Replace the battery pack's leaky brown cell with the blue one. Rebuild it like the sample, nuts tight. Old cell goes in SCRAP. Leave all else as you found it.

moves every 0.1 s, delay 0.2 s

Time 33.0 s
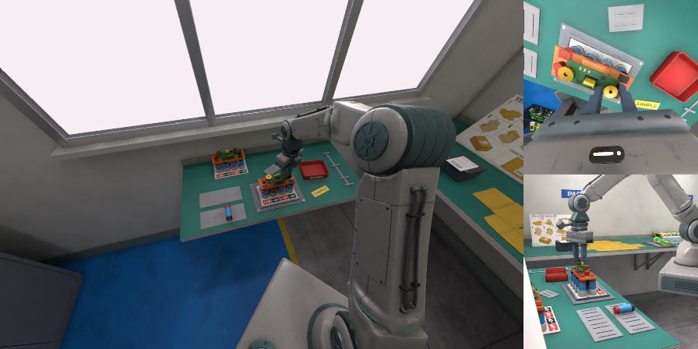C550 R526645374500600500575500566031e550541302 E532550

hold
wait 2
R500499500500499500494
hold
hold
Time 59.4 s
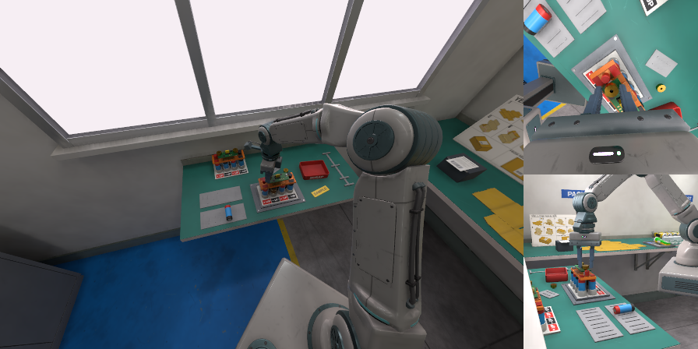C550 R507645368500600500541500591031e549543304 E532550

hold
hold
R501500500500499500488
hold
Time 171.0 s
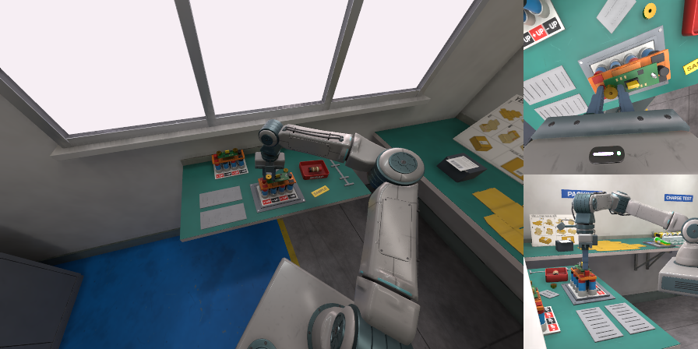C550 R506646369500600501598500478024e584582324 E532550

R500499499498558500500
R500499499499558500500e495485495
R500499499499558500500
R500499500499558500500e494485495
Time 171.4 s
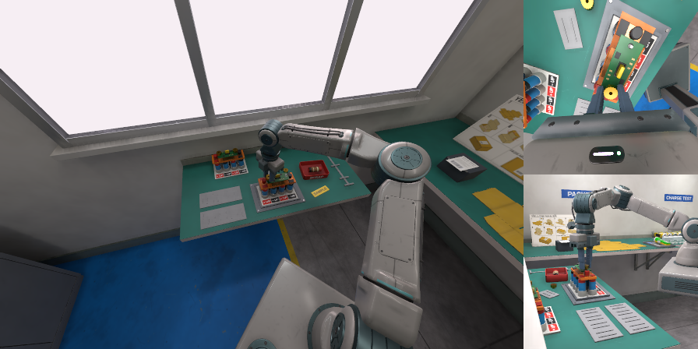C550 R507646369500600500550500413024e582576323 E532550

R500499500499558500500
R499499500499558500500e492485495
R499499500499558500500
R499499500498557500500
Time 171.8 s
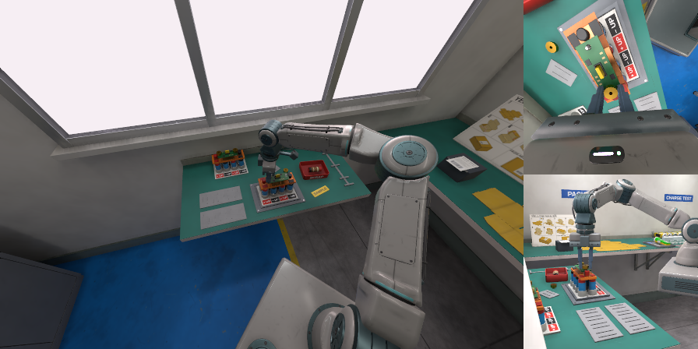C550 R507646369500600501470501405024e579569320 E532550

R500500500498557500500e489484494
R500500500499558500500
R500500500499558500500e489485493
R500500500499558500500
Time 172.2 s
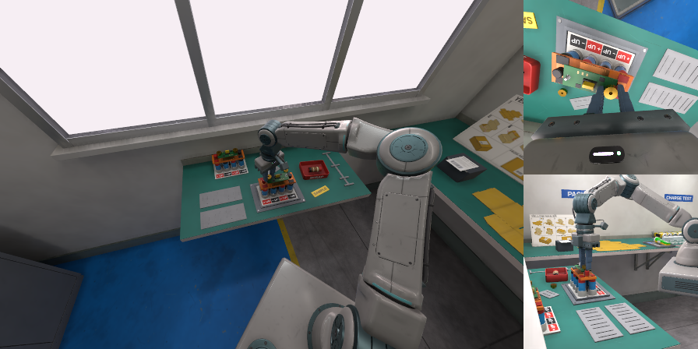C550 R506646369500600500409501458024e574562317 E532550

R500500500499558500500e488486493
R500500500499558500500
R500500500499558500500
R500500500500558500500e485486492
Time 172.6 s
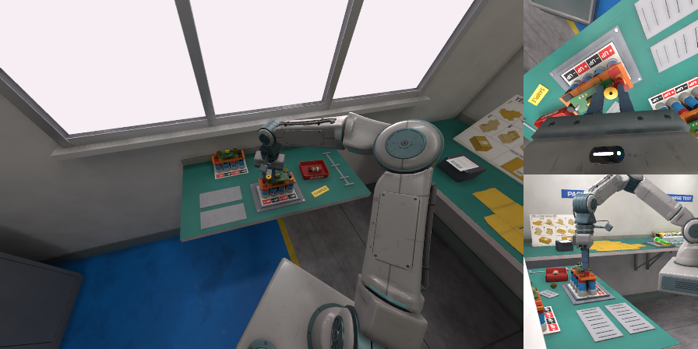C550 R506646369500600500408500538024e569556314 E532550

R501500500500558500500
R501500500499557500500
R501500500499557500500e483489492
R501501500499556499500
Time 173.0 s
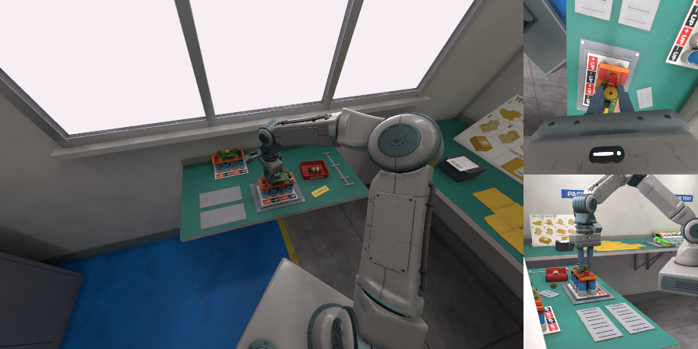C550 R506646369500600500466500594024e562550311 E532550

R501501500499550499500e486493494
R501501500499539499510
R501500500499523500507
hold
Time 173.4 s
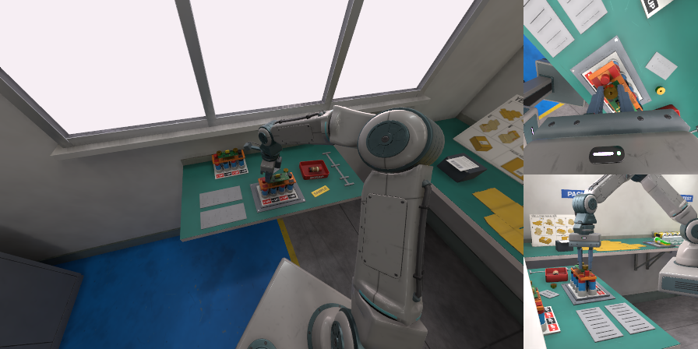C550 R506645369500600500534500594026e556547308 E532550

hold
R500500499500497499500
R500500499500485500500
R500500500500471500500
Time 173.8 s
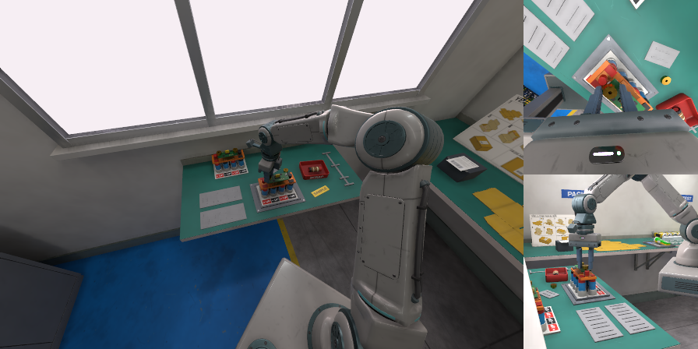C550 R507645369500600500541500591031e556546308 E532550

R501500500501457500500e515508507
R499500500501447500500
R500500500501443500500
R500499500500442500500e517513508
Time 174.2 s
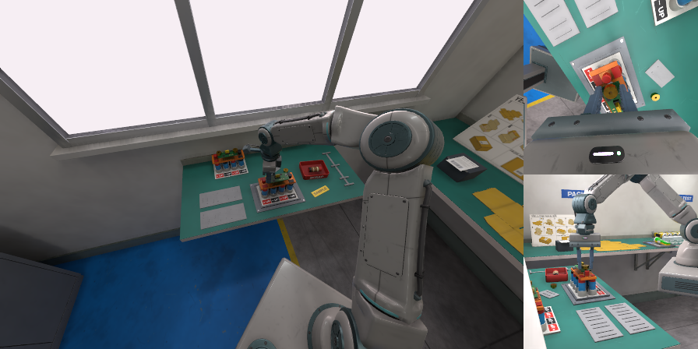C550 R507646369500600500486500599031e561549310 E532550

R500499499500442500500
R500500500500443501500
R500500500500443500500e516515509
R500500500501442500500
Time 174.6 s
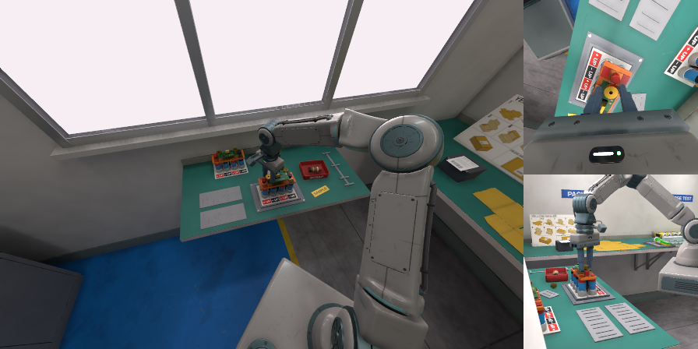C550 R506645369500600500417500556031e567554313 E532550

R500500500501442500500e516516508
R500500500501442500500
R500500500500443500500e513518508
R500500500500443500500
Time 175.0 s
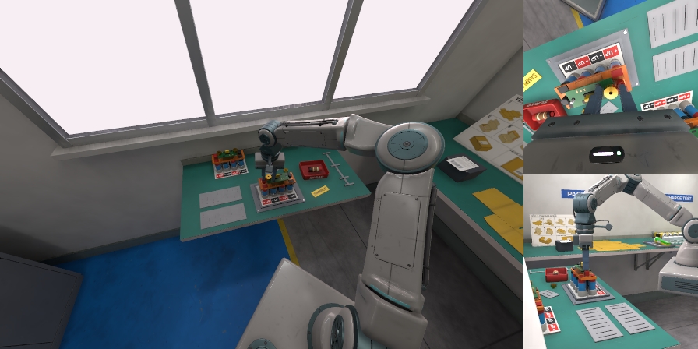C550 R506646369500600500403500477031e574561317 E532550

R500499500501442500500e512518507
R500499500501442500500
R501500499501442500500e510518507
R500500500501442500500
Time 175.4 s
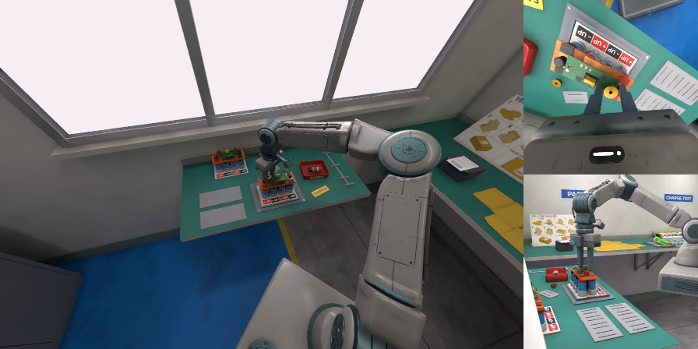C550 R506645369500600500451500413031e578568320 E532550

R500500500500442500500e508518507
R500500500500443500500
R500500500501443500500e506517506
R500500499501442500500
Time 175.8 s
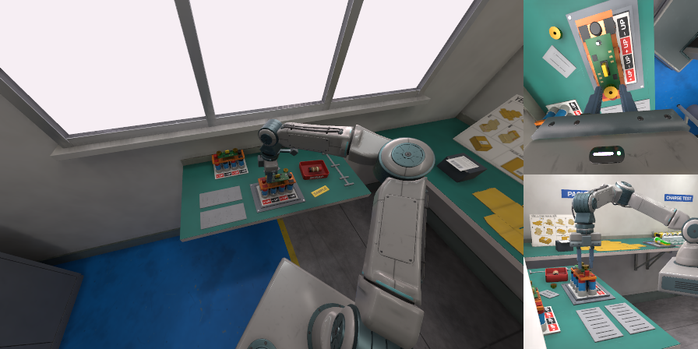C550 R506646369500600500531500405031e582575322 E532550

R500500499501442500500e505516505
R500500500501442500500
R501500500501442500500e505516504
R500500500501442500500
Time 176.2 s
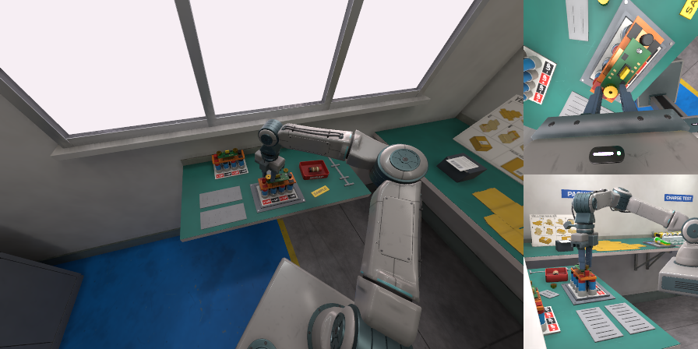C550 R506646369500600500591500458031e584582324 E532550

R500500500500443500500e503515504
R500500500500444500500
R500500500500451501500e502512503
R500500500501461500500
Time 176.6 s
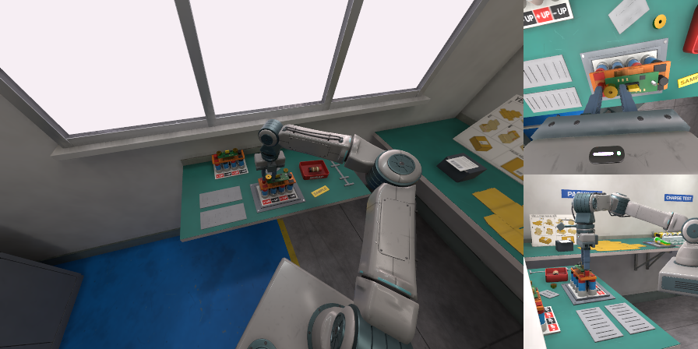C550 R506646369500600500593500538031e585587326 E532550

R500500500501477500500
hold
hold
R501500500500500500484
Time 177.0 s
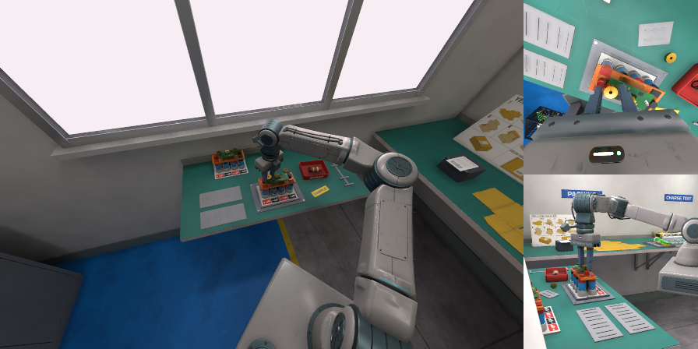C550 R506645369500600500572500569031e585589326 E532550

hold
hold
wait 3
R500500500500515500500e500500500
R500500500499531500500
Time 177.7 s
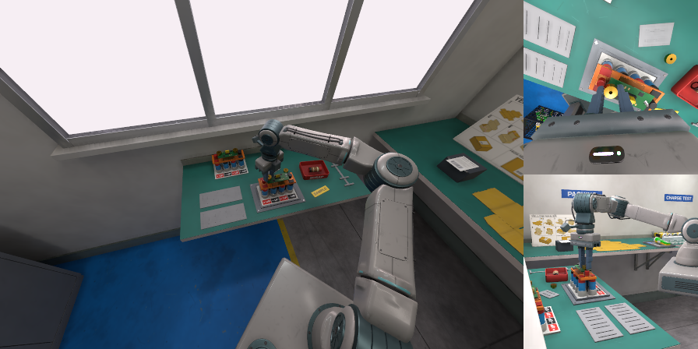C550 R507646369500600500572500569024e585589326 E532550

R500500500499544500500
R500500500499552500500e499490497
R500500500499557500500
R500500500499558500500e498487496
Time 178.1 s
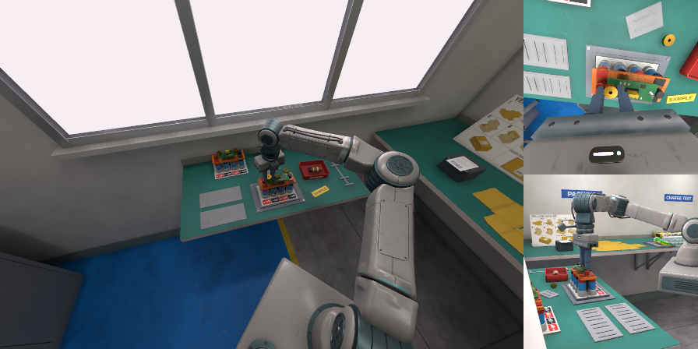C550 R506646369500600500596500529024e584586326 E532550

R500500500500558500500
R500500500499558500500e497486496
R500500500499558500500
R501500500499558499500e496486495
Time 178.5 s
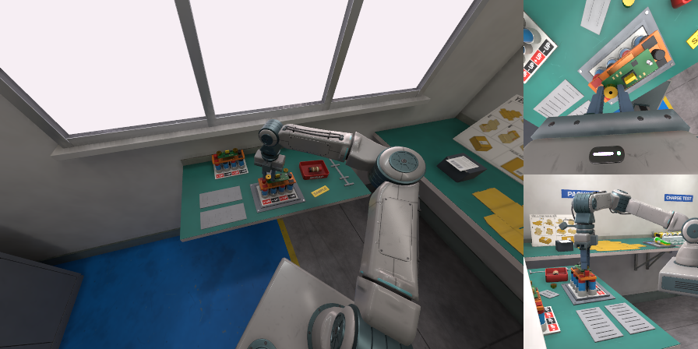C550 R506646369500600500586500449024e583580324 E532550

R501500500499558499500
R501500500499558499500e494485495
R500500500499558500500
R500500500499557500500e492484494
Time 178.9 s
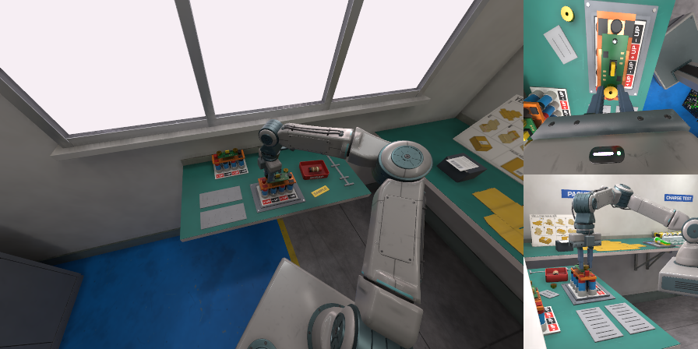C550 R506645369500600500521500402023e581574322 E532550

R500500500499557500500
R500500499499558500500e491484494
R500500499499558500500
R500500499499558500500
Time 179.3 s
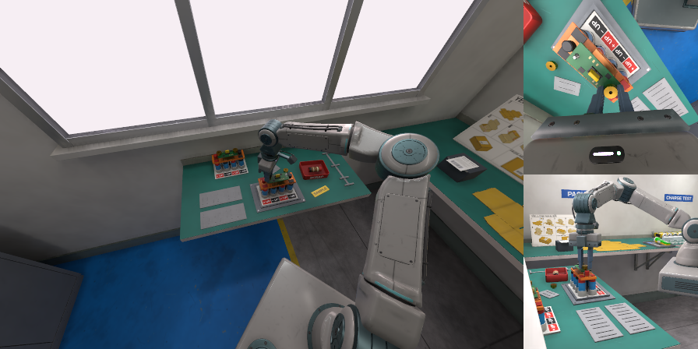C550 R506645369500600500442500418023e578566319 E532550

R500500499499558500500e488485493
R500500500499558500500
R500500500499558500500
R500500500499558500500e486485493
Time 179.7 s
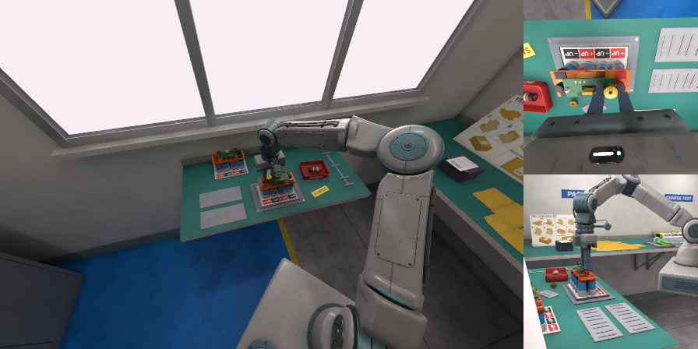C550 R506645369500600501401500488023e572559316 E532550

R500500500499557500500
R500500500499557500500
R500501500500558500490e485487492
R500501500499558500500
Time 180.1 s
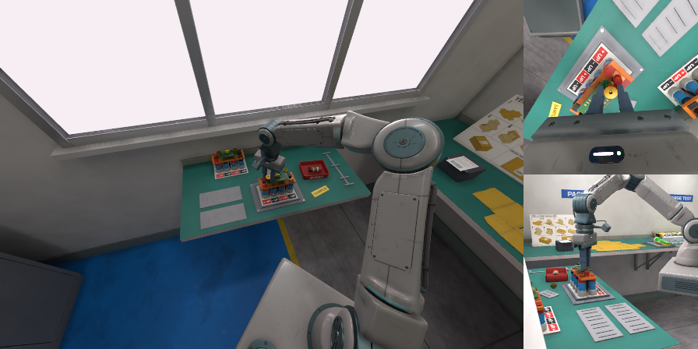C550 R506646369500600500423500564023e566553313 E532550

R500501500499558500500
R501501500499556499500e483489493
R501501500499549499500
R501501500499539500510
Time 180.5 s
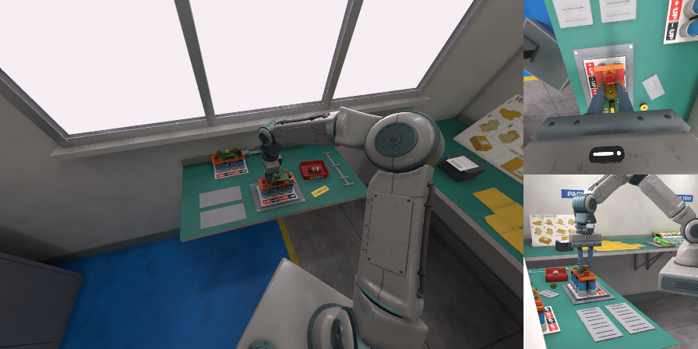C550 R506645369499600500496500600023e559548310 E532550

R500501500499523500508
R500500500
hold
R501499500500497500500
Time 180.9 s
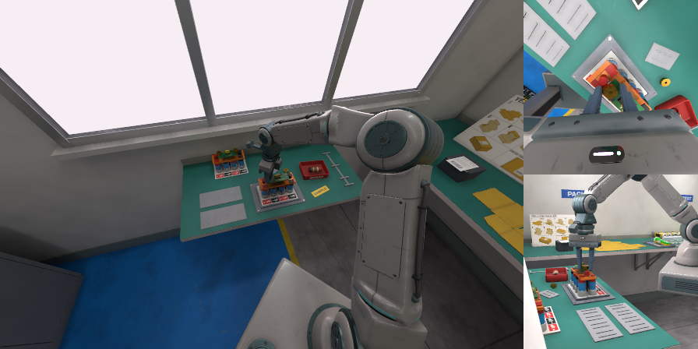C550 R506646369500600500541500591031e556547308 E532550

R500500500501485500500e506504502
R500500500501471500500
R500500499500458500500
R500499500500450500500e515509508
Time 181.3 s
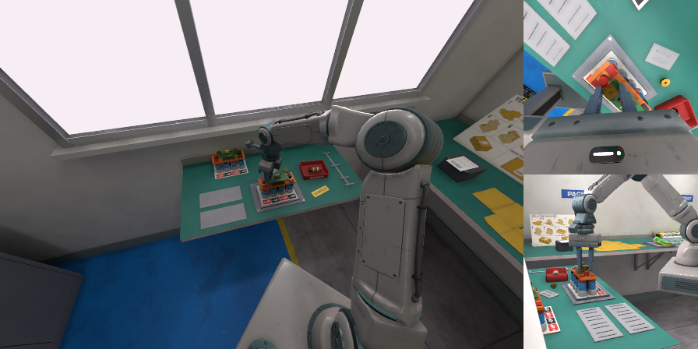C550 R507646369500600500529500596031e558548309 E532550

R500500500500447500500
R500500500501446500500e517512508
R500500499501446500500
R500499500500446500500
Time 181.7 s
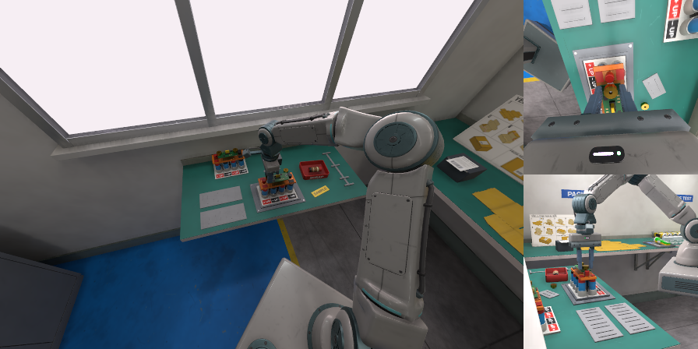C550 R507646369500600500460500591031e564552312 E532550

R500499500500446500500e516515508
R500500500500445500500
R500500500501445500500
R500500500501446501500e514515508
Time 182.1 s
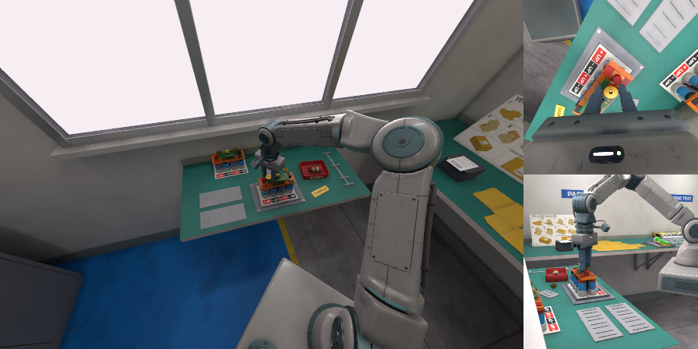C550 R506645369500600500407500537031e571557315 E532550

R500500499500446500500
R501500500500446500500e512517508
R499500500501445500500
R500500500501445500500e511518507
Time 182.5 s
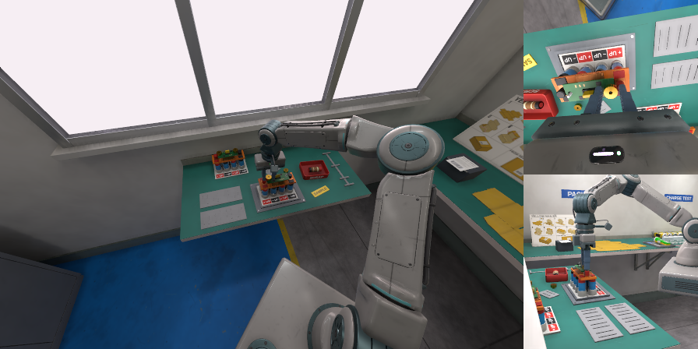C550 R506646369500600500408500460031e575564318 E532550

R500499500501446500500
R500500500500446500500
R500500500501446500500e508516506
R500500500501446500500
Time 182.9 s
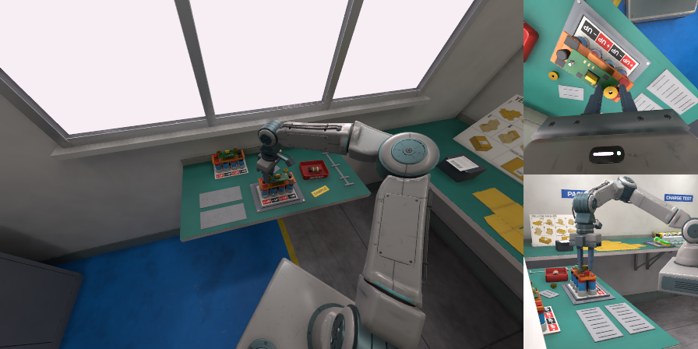C550 R506645369500600500463500407031e579570321 E532550

R501500500501446500500e507517506
R500500499500445500500
R500500499500445500500e505516505
R500499500501446500500
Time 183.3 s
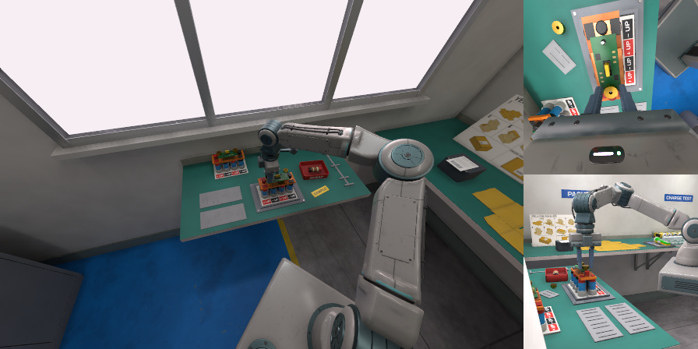C550 R507646369500600500538500408031e582577323 E532550

R500500500501446500500e505515504
R500500500501447500500
R500500500500453501500e504513503
R500500500500461500500
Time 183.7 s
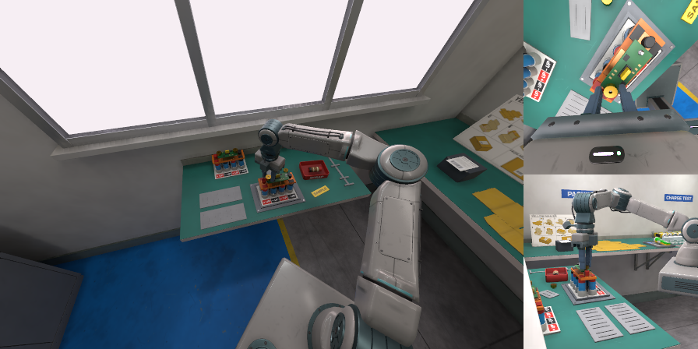C550 R506645369500600500592500461031e584583325 E532550

R500500500500477500500
hold
hold
R501500500500500500484
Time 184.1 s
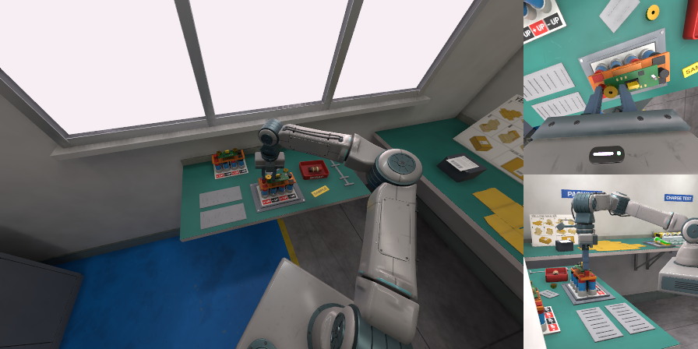C550 R506645369500600500600500506031e584585325 E532550

hold
hold
hold
hold
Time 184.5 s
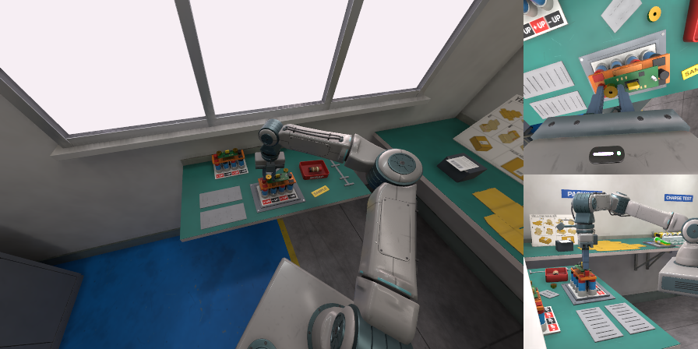C550 R506645369500600500600500507024e584585325 E532550

hold
R500500500500515500500e501499499
R500500500500530500500
R500500500500543500500e499490497
R500500500500550500500
R500500500499554500500e497487496
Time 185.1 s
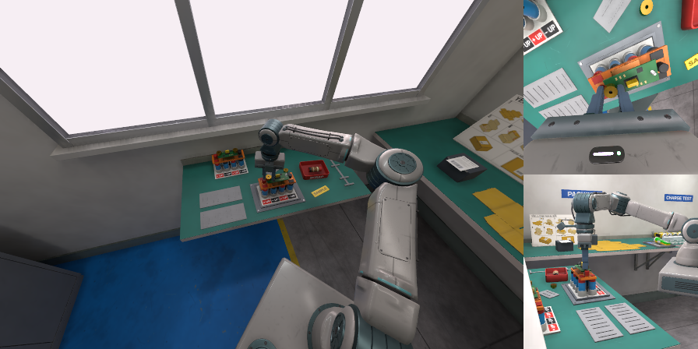C550 R506645369500600500598500479024e584583325 E532550

R500500500499554500500
R500500500499554500500e496487496
R500500500499555500500
R500500500499555500500e494486495
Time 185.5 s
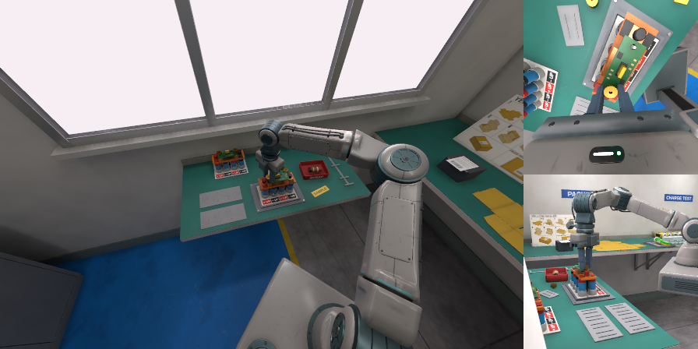C550 R506645369500600500556501417024e583577323 E532550

R500500500498555500500
R500500500498554500500e492485495
R500500499499554499500e492485495
R500500499499555499500
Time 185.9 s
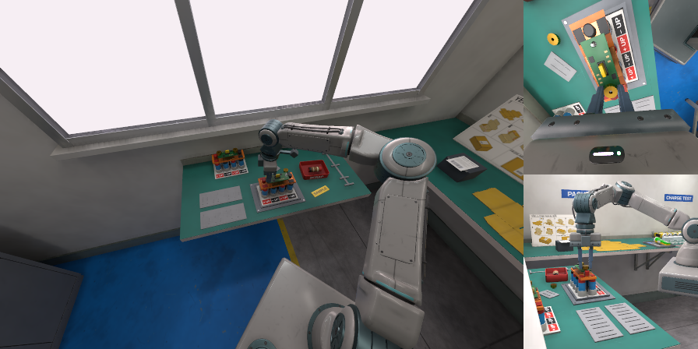C550 R506645369499600500481500402024e580570321 E532550

R500500500499553500500
R500500500499540501500e494489495
R500500500499527500500
R500500500500490500500
